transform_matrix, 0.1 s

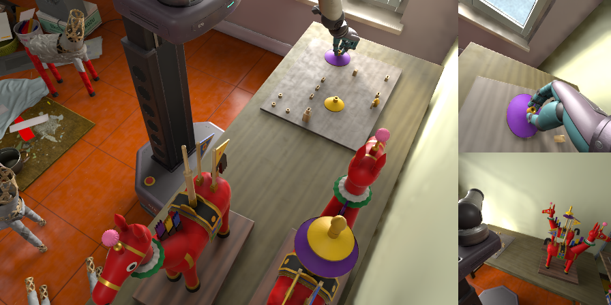R 333 548 723, -1 2 -100, 28 96 1, 9, tips 16 32 125, 24 57 125, 6 56 126, -10 41 61, -21 40 56. Base. Camera 734 -622 1672, -37 45 -81, 77 63 0
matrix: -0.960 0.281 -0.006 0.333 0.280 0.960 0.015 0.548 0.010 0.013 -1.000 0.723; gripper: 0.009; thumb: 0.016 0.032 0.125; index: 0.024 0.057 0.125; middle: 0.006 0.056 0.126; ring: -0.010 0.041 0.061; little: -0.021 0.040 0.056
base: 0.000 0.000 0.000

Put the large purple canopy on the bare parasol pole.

matrix: -0.960 0.281 -0.006 0.334 0.280 0.960 0.015 0.547 0.010 0.013 -1.000 0.729; gripper: 0.000; thumb: 0.016 0.038 0.124; index: 0.024 0.054 0.125; middle: 0.006 0.053 0.124
